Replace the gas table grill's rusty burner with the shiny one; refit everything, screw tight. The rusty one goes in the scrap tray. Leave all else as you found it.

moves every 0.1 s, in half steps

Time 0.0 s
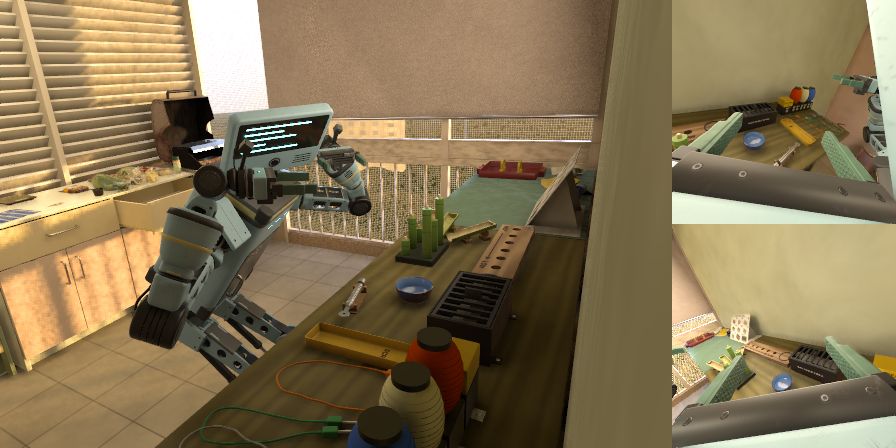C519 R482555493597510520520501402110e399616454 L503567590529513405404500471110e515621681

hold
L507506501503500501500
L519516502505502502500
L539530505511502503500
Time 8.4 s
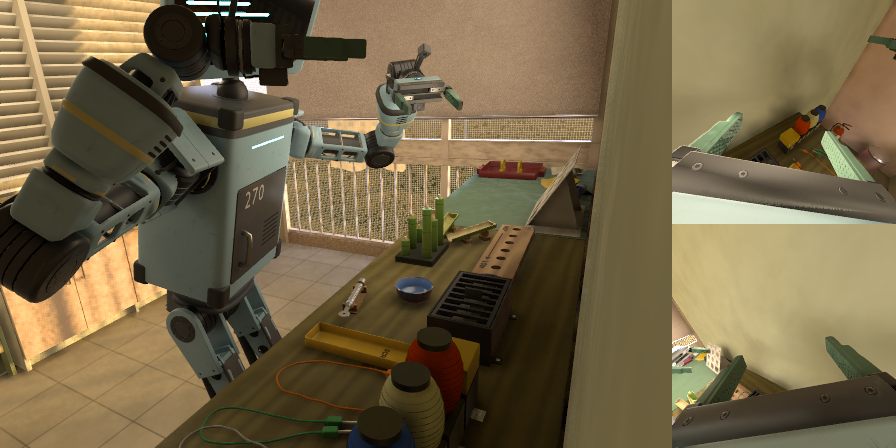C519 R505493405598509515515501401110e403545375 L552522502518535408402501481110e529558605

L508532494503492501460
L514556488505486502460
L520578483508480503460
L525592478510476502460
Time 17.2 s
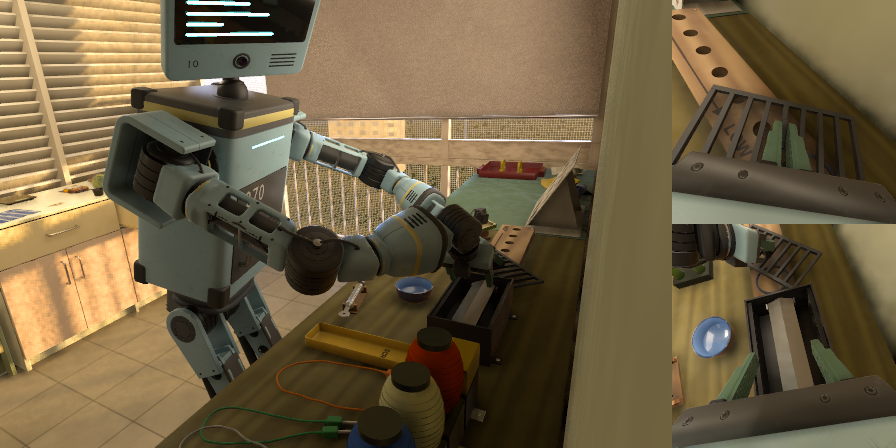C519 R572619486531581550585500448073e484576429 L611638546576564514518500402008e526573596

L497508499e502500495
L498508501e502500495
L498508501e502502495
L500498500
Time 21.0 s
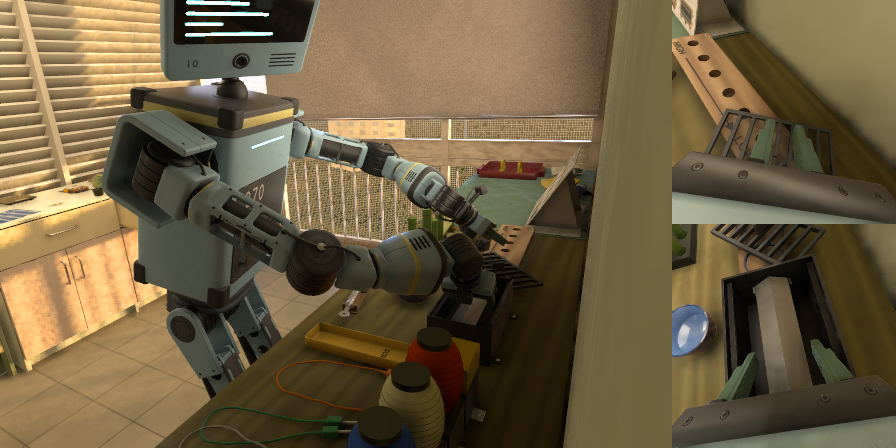C519 R573635485530581550586500449073e484580436 L610621547576564514518500402026e528565601

R499500498500500500460
R500500500500500500460
R500500500500500500460
R500500500500500500490
R500500500500500500490
R500500500500500500490
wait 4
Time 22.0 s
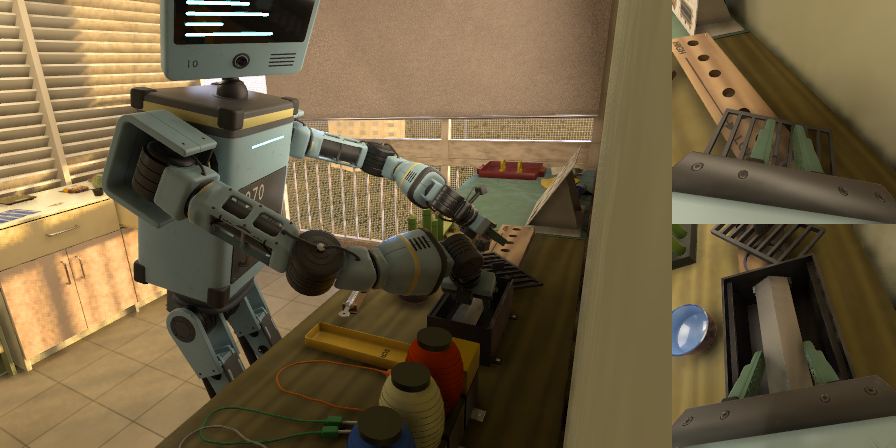C519 R573635485530581550586500449054e484580436 L610622547576564514518500402026e528565601

R502488499
R502474499
R502458499
R498446501
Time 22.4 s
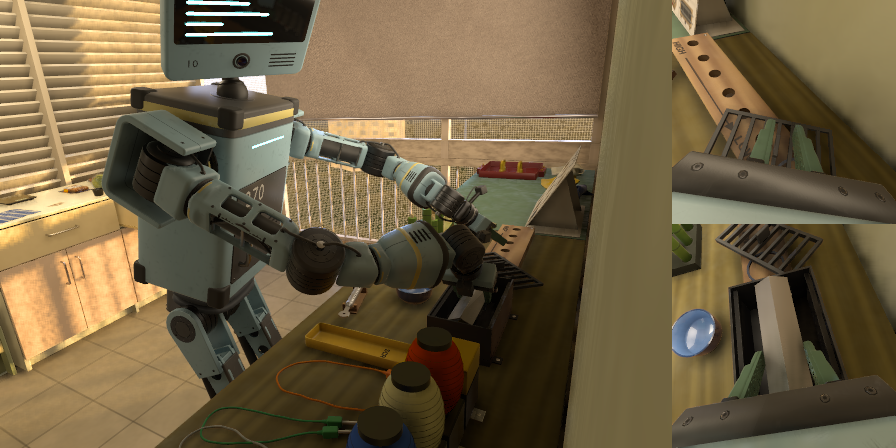C519 R574630485530581550586500449054e484579434 L610621547576564514518500402026e528565601

R497426499
R489412497
R461424486
R431450475
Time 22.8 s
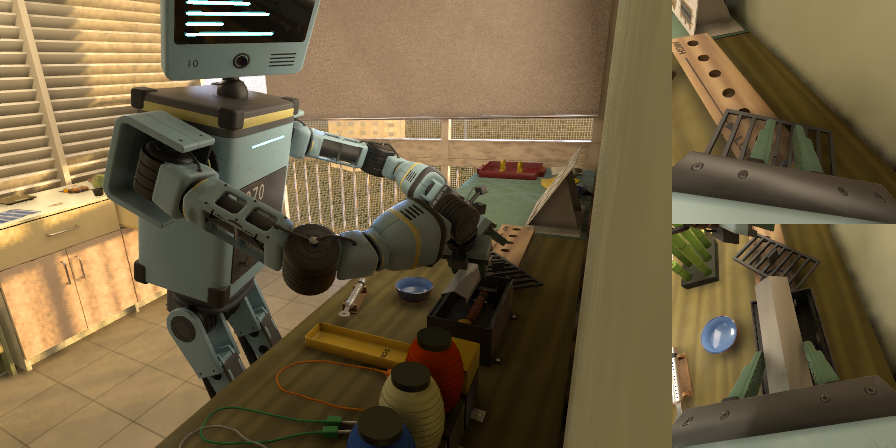C519 R568612483530581550586499449054e483574425 L610622547576564514518500402026e528565601

R411482467
R403502464
R400512464503502501500
R400512464
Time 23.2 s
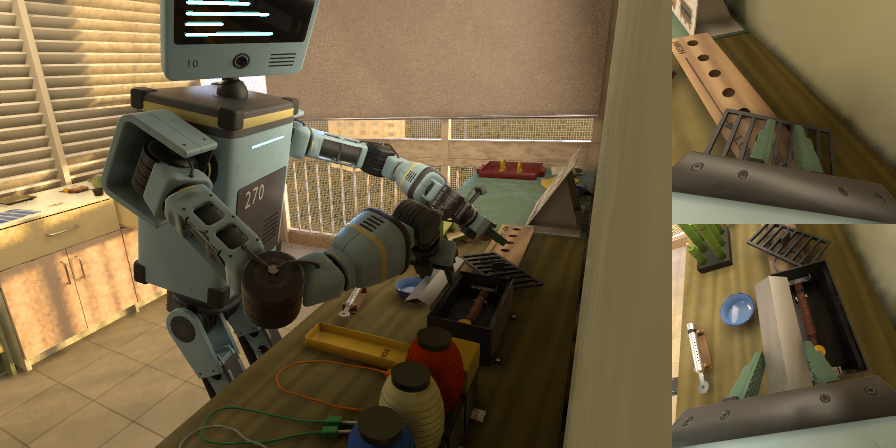C519 R546612475531581550585500448054e468579407 L610622547576564514518500402026e528565601

R400514464500502500500
R401514461
R402516458
R406518454
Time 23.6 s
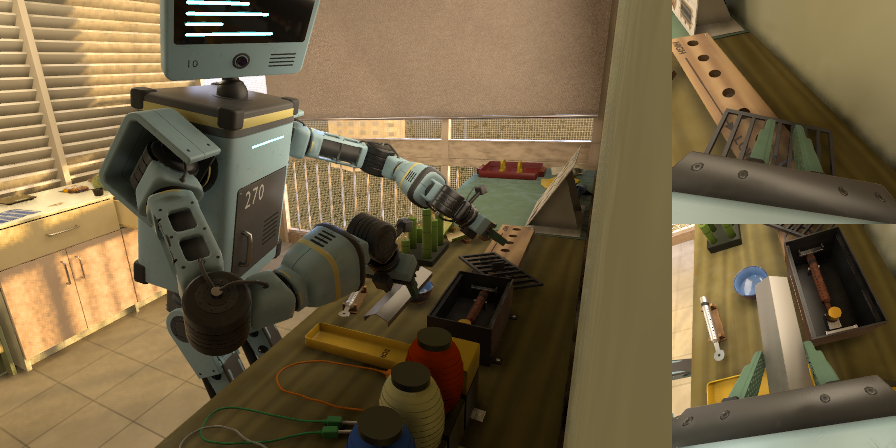C519 R525615467532581550585499447054e450580394 L610621547576564514518500402026e528565601

R409520450501502502500
R412518446
R412520442
R416522437500500500500
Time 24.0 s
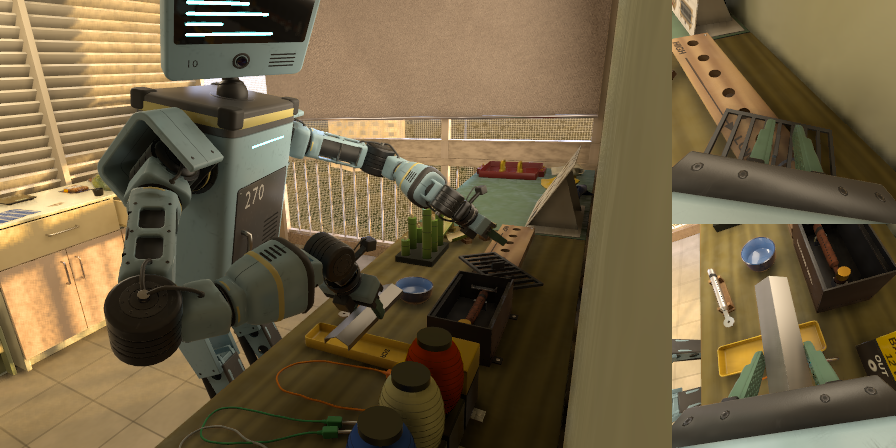C519 R505620454532581550584500446054e428575383 L610622547576564514518500402026e528565601

R421524433
R424524431500502500500
R427524427
R429526427
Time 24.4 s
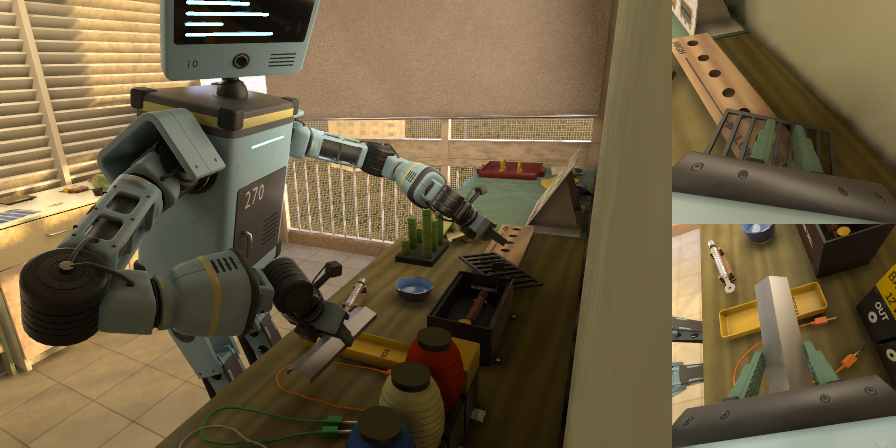C519 R491624441533581549584500445054e408561377 L610622547576564514518500402026e528565601

R431534427
R437544434498502501500
R455560451
R474568471
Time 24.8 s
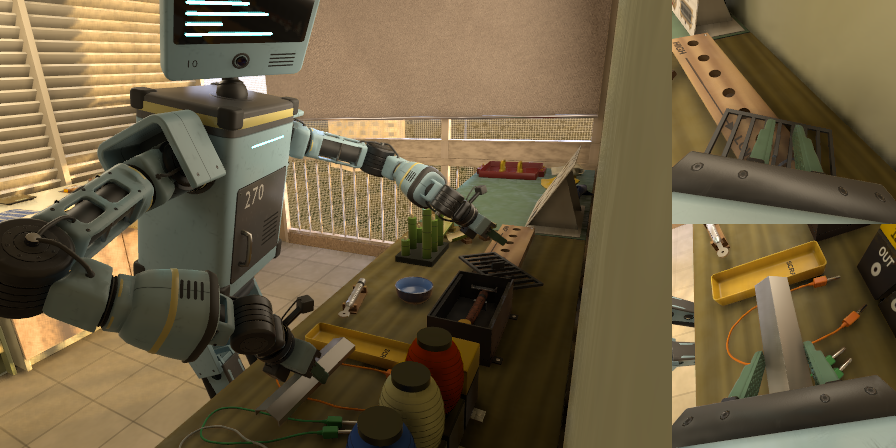C519 R477636427533581549583500444054e398550376 L610621547576564514518500402026e528565601

R487558489
R496538497
R500518500
R500506500
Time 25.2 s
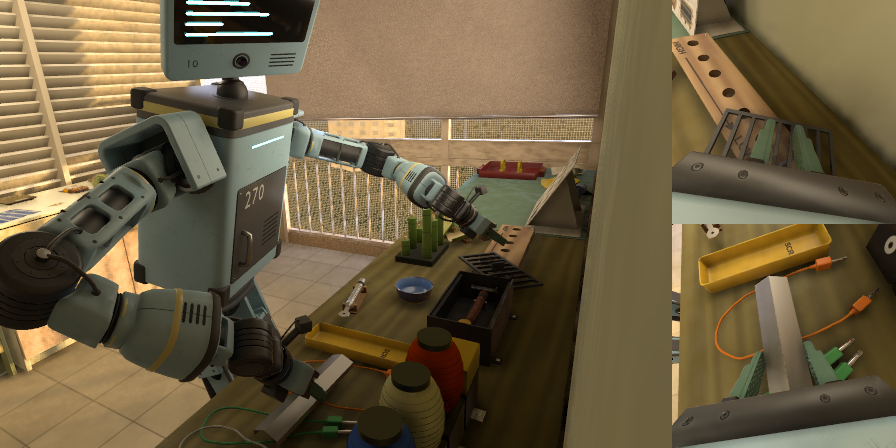C519 R476643426533581548583500444054e399555377 L610621547576564514518500402026e528565601

hold
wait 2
R498502501
R495506503
R493508504
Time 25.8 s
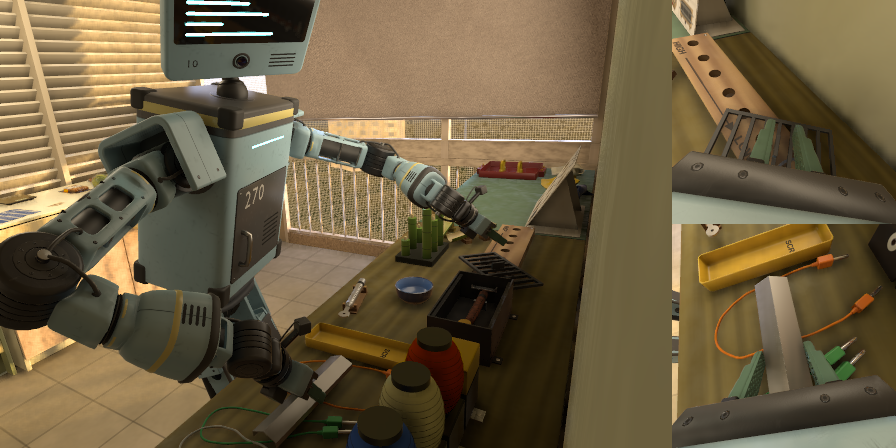C519 R476644426533581548583500444054e399555377 L610622547576564514518500402026e528565601

R494508501503500501500
R494508501
R495508503
R496508502
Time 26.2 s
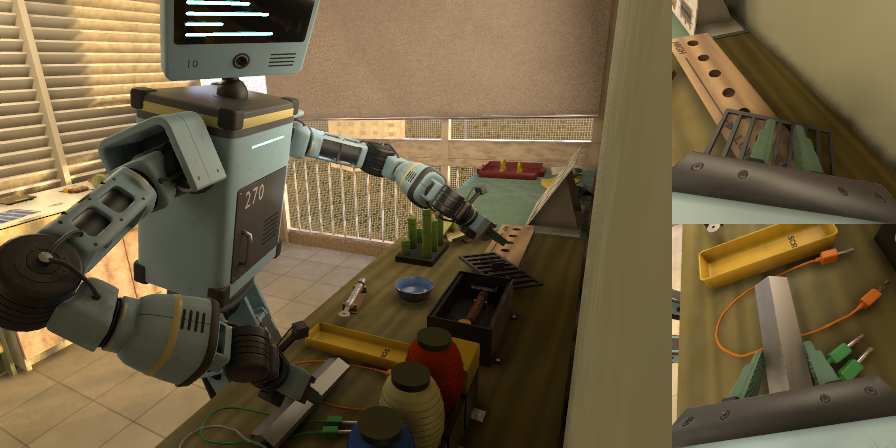C519 R474646426533581549583501444054e399556377 L610622547576564514518500402026e528565601

R498508501
R498510501
R500510500
R500510500
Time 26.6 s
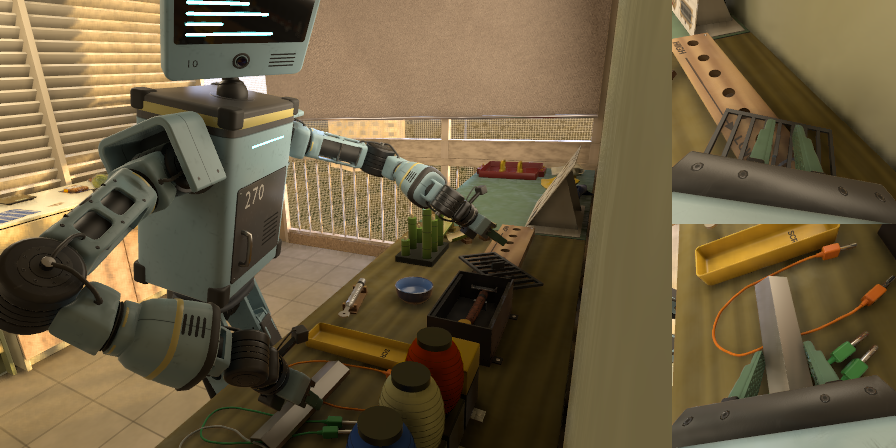C519 R474648426533581549583501444054e399557377 L610622547576564514518500402026e528565601

R500510500
R500510500
R500498500
hold
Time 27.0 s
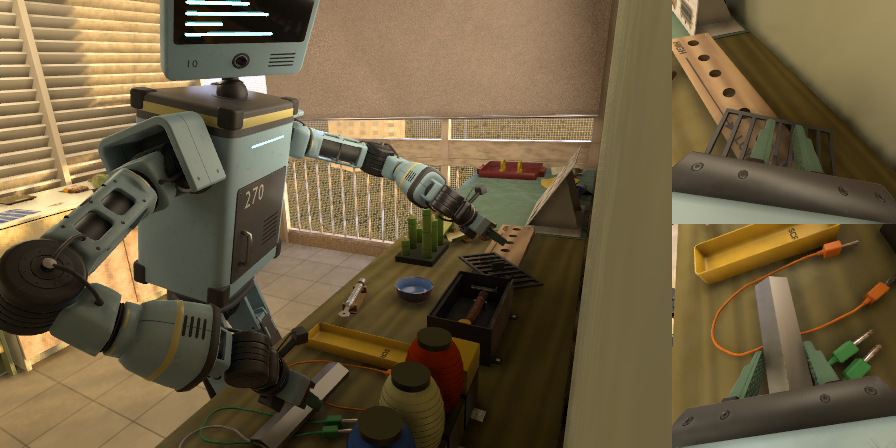C519 R474649427533581549583501444054e399558378 L610622547576564514518500402026e528565601

R502500499
hold
hold
hold
R500500500500500500511
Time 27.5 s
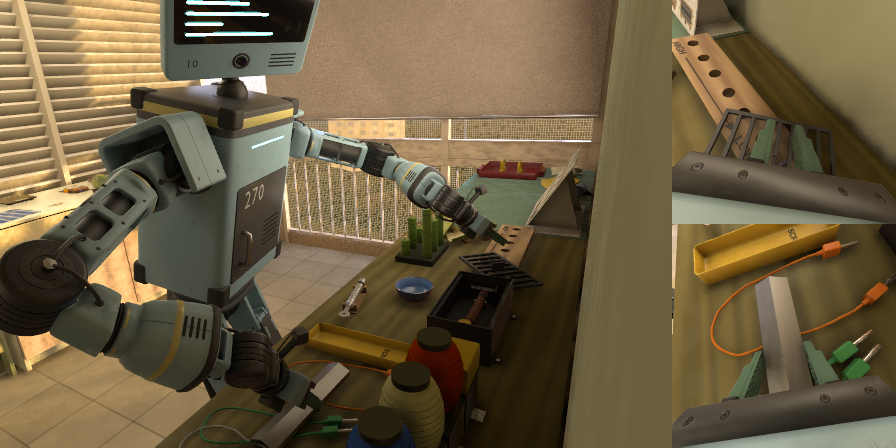C519 R474649426533581549583501444054e399558378 L610621547576564514518500402026e528565601

hold
hold
hold
hold
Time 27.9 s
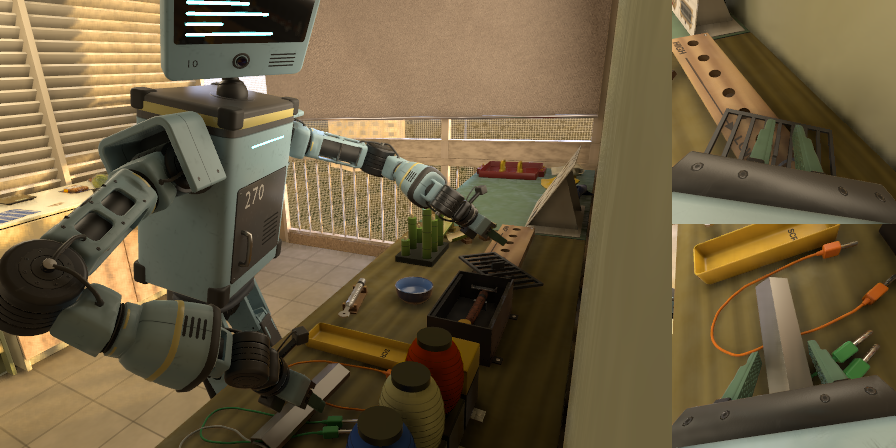C519 R474649426533581549583501444065e399558378 L610621547576564514518500402026e528565601

R499488498
R500472500
R505450502
R512432505498502501500
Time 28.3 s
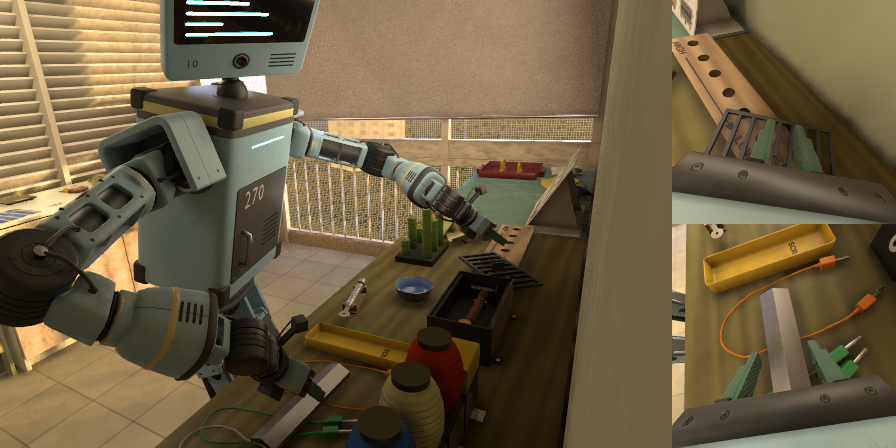C519 R475641427533581549583500444065e398554377 L610621547576564514518500402026e528565601

R533432517494506505500
R558440526490512507475
R578458534488516508500
R587474538488516511500
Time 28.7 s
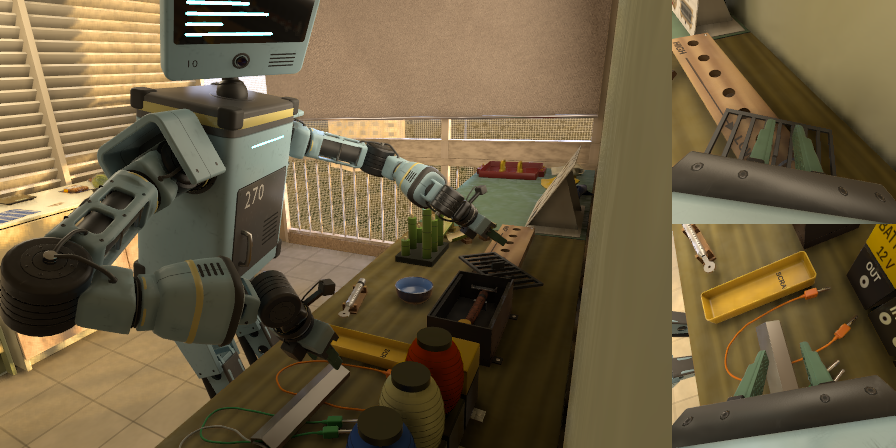C519 R488629433532586540578500437040e403557377 L610622547576564514518500402026e528565601

R590482539486518512500
R590482539486518512500
R588482540489518513500
R588482540489518513500
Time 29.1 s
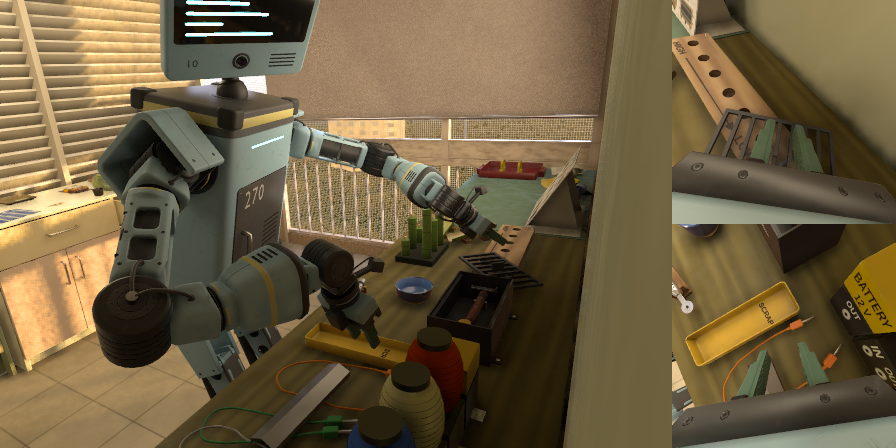C519 R508625441528592527568501427040e425575383 L610621547576564514518500402026e528565601

R586482541487518514500
R587482543487518514500
R586484541489516514500
R585482542489516514500
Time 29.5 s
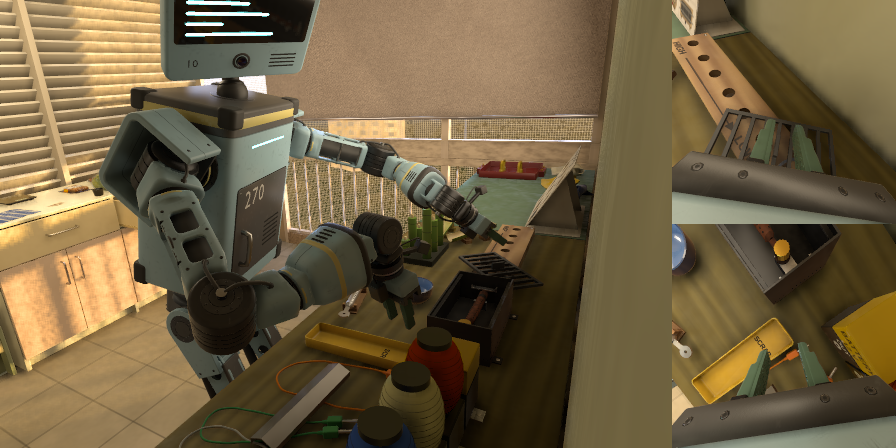C519 R525622449522596517559501420040e451581395 L610622547576564514518500402026e528565601

R585482542489518514500
R585482542489516514500
R585482542489516514500
R585482542491516514500
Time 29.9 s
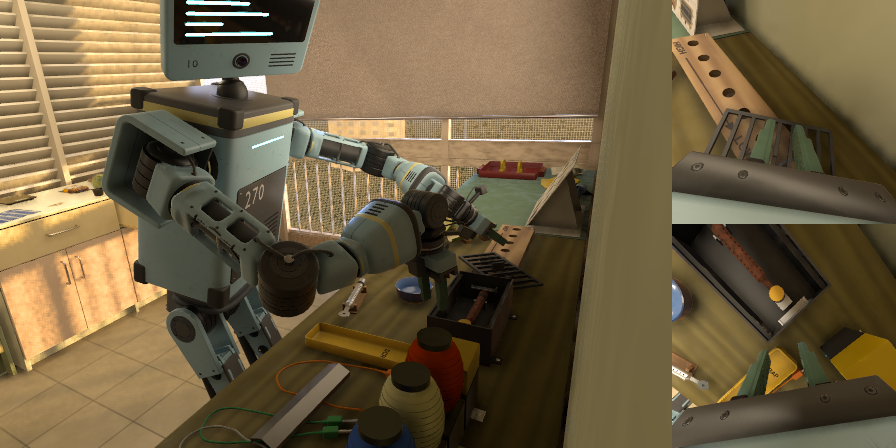C519 R546617460511599506547500412040e474577413 L610621547576564514518500402026e528565601

R578488539491516514500
R573494537493514513500
R561512532495512512500
R545540522497510508500
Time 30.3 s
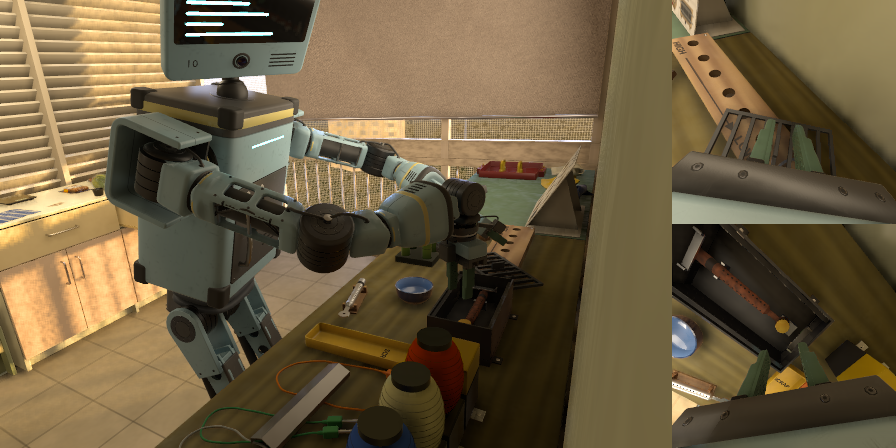C519 R561618467501600500538500407040e489568433 L610622547576564514518500402026e528565601

R526554511497506504500
R513548503
R504530498499510498500
R499514498502534499500
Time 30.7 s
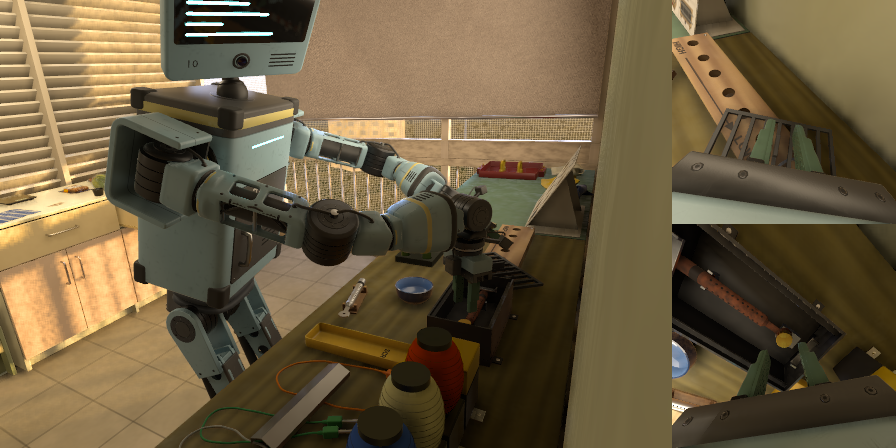C519 R563626468500600499530500405040e491568442 L610622547576564514518500402026e528565601

R500504500500562500500
R500500500500586500500
R500500500500600500500
R499502498500604500500
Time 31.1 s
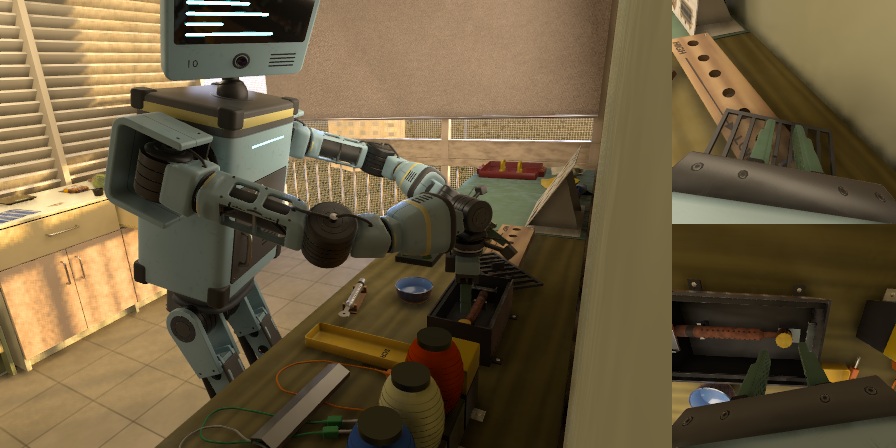C519 R563626468500600500465500406040e491570442 L610621547576564514518500402026e528565601

R500500500498606501500
R500500500498606501500
R500500500500606500500
R500500500500606500500e495516512
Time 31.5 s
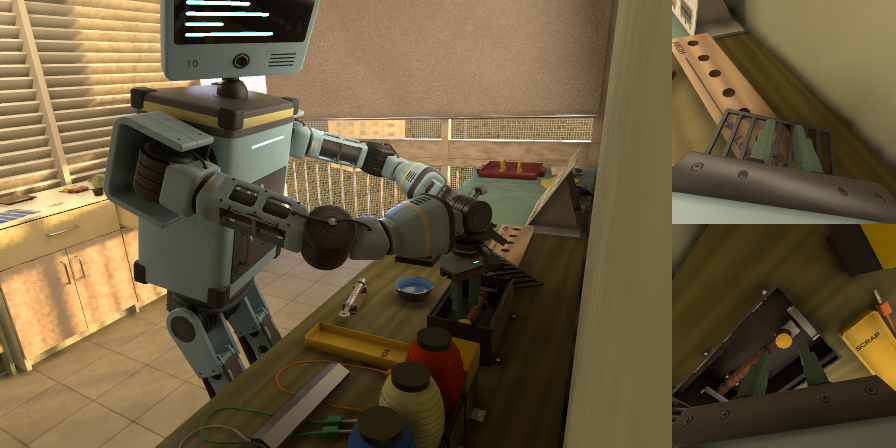C519 R563626468500600500408500460040e490571443 L610622547576564514518500402026e528565601

R500500500500606500500
R501502502498606501500
R498502501498606501500
R498500501500606500500
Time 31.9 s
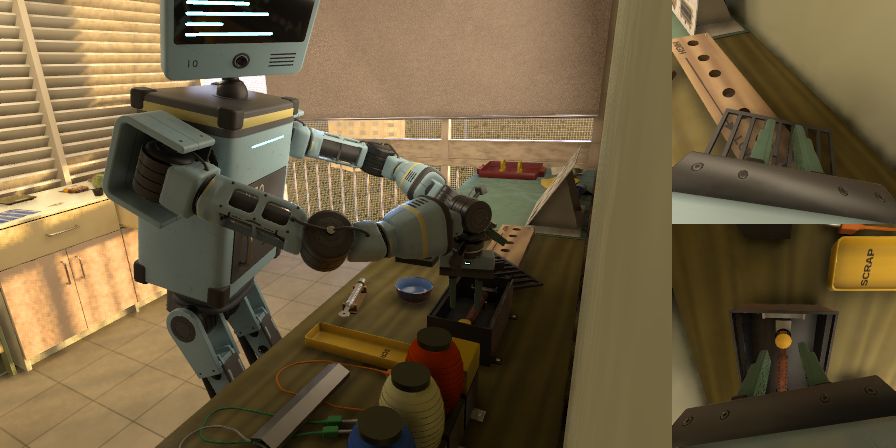C519 R563627468500600500404500528040e489574446 L610622547576564514518500402026e528565601

R500500500500596500500
R500500500500578500500
R500500500500552500500
R500500500500524500500
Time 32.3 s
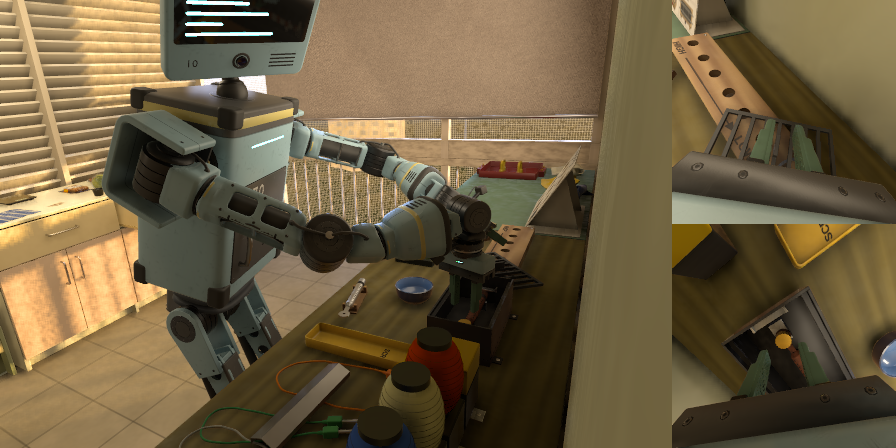C519 R563626468501600500436500577040e489576447 L610622547576564514518500402026e528565601

R500500500
hold
hold
R500506500500504500500
R499514498501510502500
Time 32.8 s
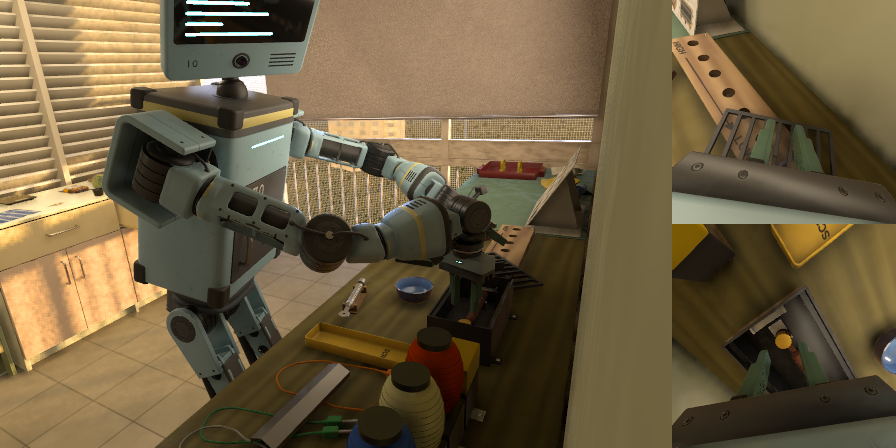C519 R563627468501600500438500579040e489576447 L610622547576564514518500402026e528565601

R499524498499516503500
R500530500498518501500
R500532500500516500500
R499530498500510500500
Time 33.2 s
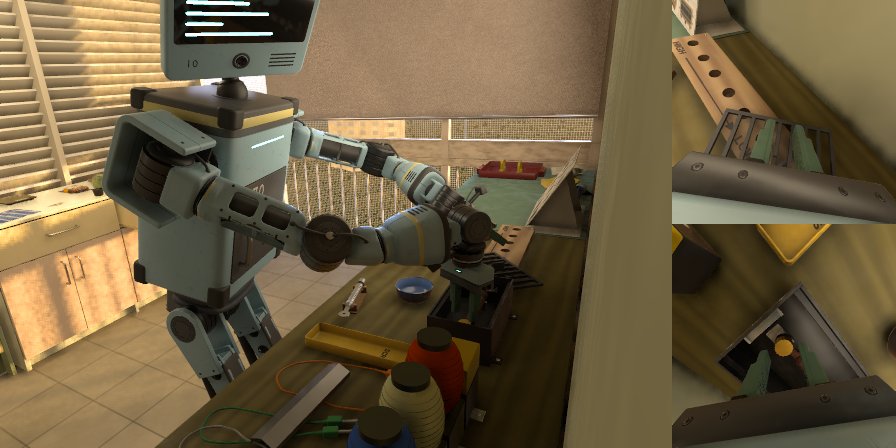C519 R563633468499600500449500586040e488577449 L610622547576564514518500402026e528565601

R499528498500506500500
R500524500
hold
R500502500
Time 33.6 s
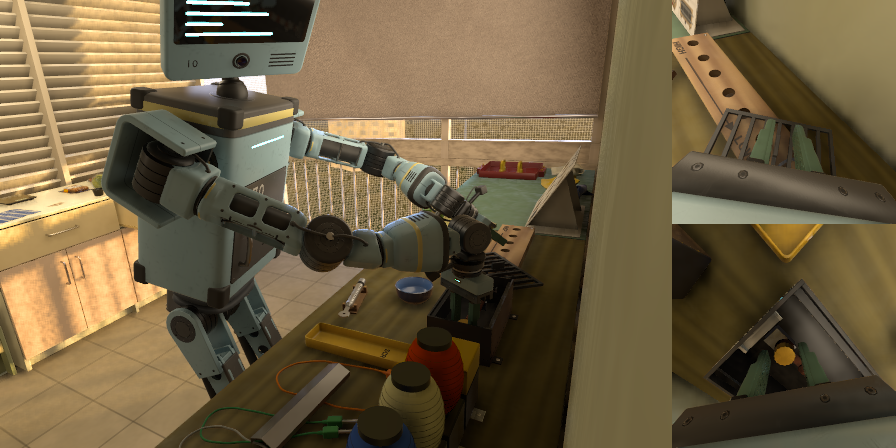C519 R563638468499600500452499587040e488577451 L610622547576564514518500402026e528565601

R500500500
hold
R500500500500500500460
hold
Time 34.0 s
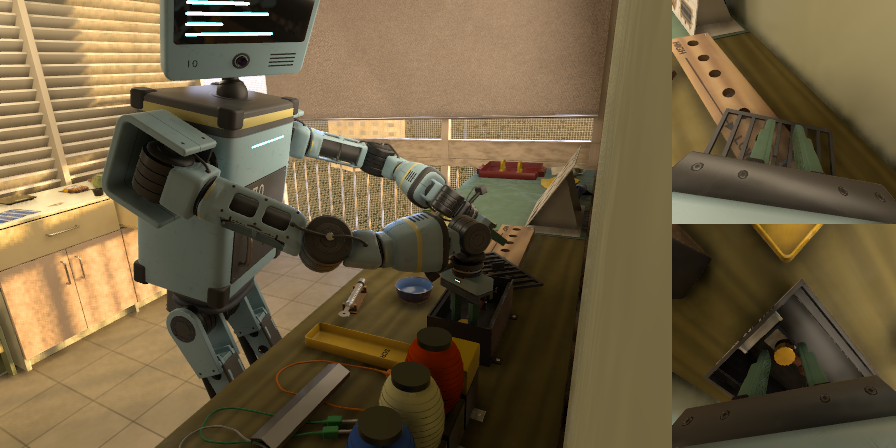C519 R563638468499600500451500587038e488577451 L610621547576564514518500402026e528565601

hold
hold
hold
hold
R500500500500474500500
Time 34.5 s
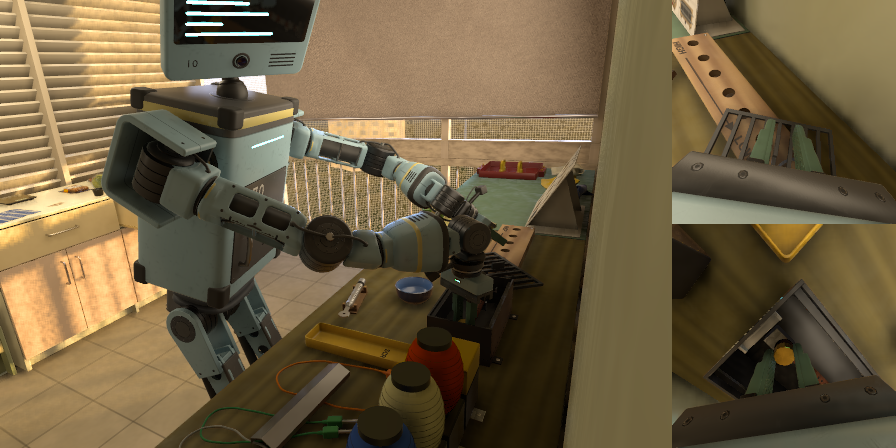C519 R563638468499600500451499587026e488577451 L610622547576564514518500402026e528565601

R500500500500444500500
R500500500502420499500
R500500500502402499500
R501500502502392499500
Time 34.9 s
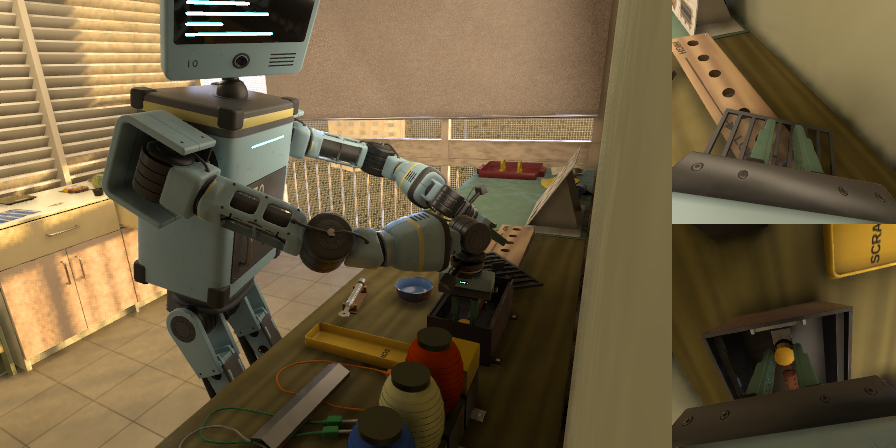C519 R563638467499600500408500538026e489576449 L610622547576564514518500402026e528565601

R499500503500390500500
R499500503500390500500
R498500501502390499500e499502494
R496498502502390499500
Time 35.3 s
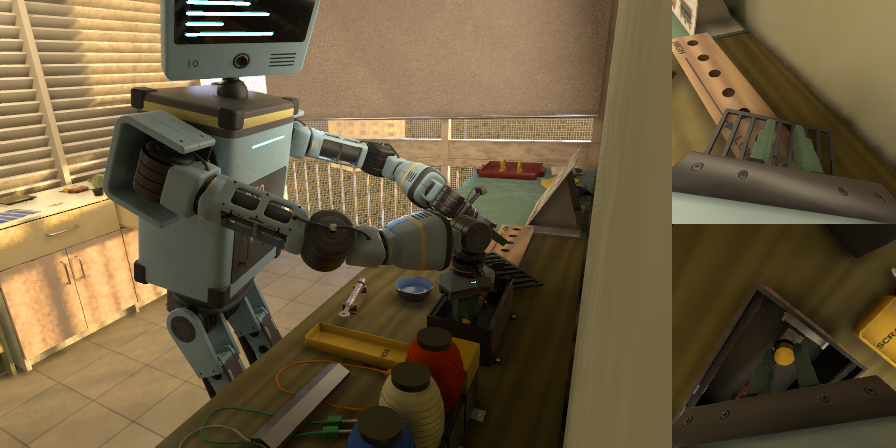C519 R564638467500600500409500458026e489575448 L610622547576564514518500402026e528565601

R496498502500390500500
R496498502500388500500
R496498502501390502500
R496498500501390502500
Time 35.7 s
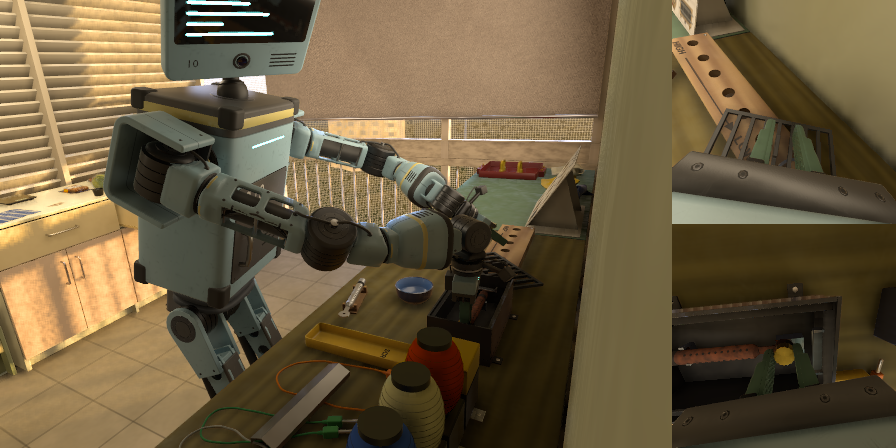C519 R564638468501600499470499405026e490573447 L610622547576564514518500402026e528565601

R496498500501390502500
R495498498501390502500
R495498498501390502500
R495498498500390500500
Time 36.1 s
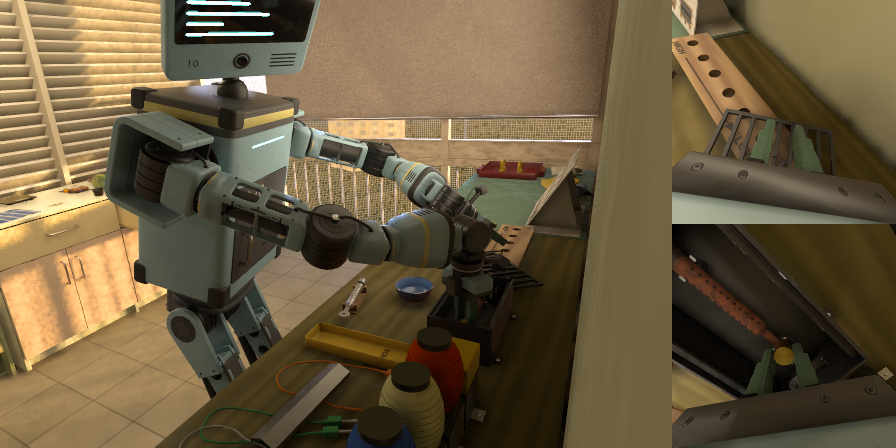C519 R564638468501600500551499414026e490572445 L610622547576564514518500402026e528565601

R494498496500390500500
R495498496501390502500
R495498496498390501500e502498499
R497498495498390501500
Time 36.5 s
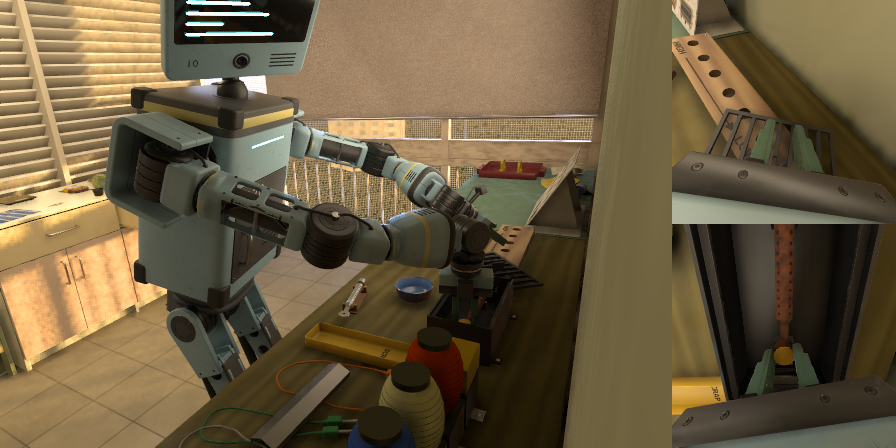C519 R563638469501600501598499479026e491571444 L610622547576564514518500402026e528565601

R497498495498392501500
R497498495500390500500
R499498494500390500500
R499498494499390498500
